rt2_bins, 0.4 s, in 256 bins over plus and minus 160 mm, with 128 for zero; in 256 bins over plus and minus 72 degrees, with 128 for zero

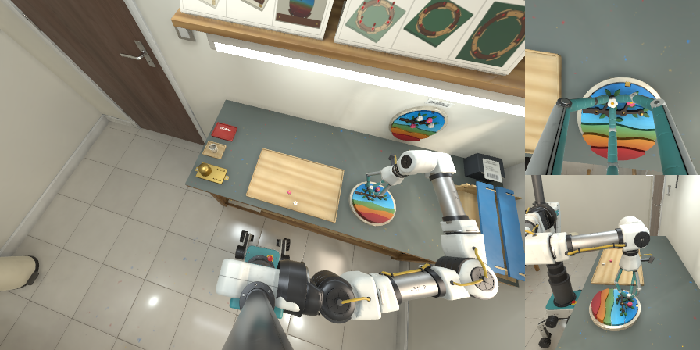R 519 -472 56, -1 0 -100, -47 -88 0, 17, tips 0 -14 199, 13 7 199, -13 8 199. Base. Camera 149 -1 944, 35 7 -93, 18 -98 -1

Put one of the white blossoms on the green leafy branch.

0 129 128 126 128 127 128 252 128 128 128 128 128 128 128 128 128 128 128 128
